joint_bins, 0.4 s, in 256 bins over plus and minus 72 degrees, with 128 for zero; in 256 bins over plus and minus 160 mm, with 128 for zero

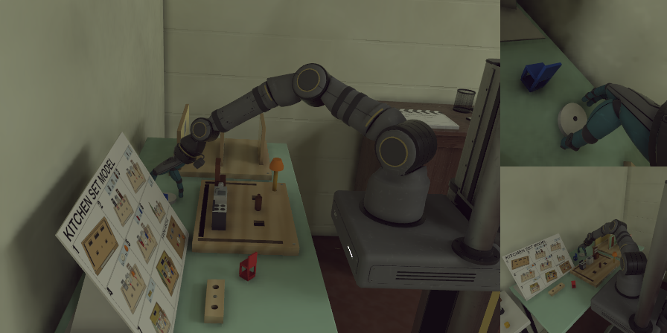R joints 47 66 31 68 -13 20 -30, 609 -236 3, 0 0 -100, 100 0 0, 72, tips 13 -3 104, 18 81 105, 3 81 105. Torso joints 541. Base. Camera 449 933 621, -6 -91 -41, -100 3 6

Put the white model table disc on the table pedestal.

128 129 128 128 128 127 128 212 128 132 128 128 125 128 128 125 128 128 128 128 128
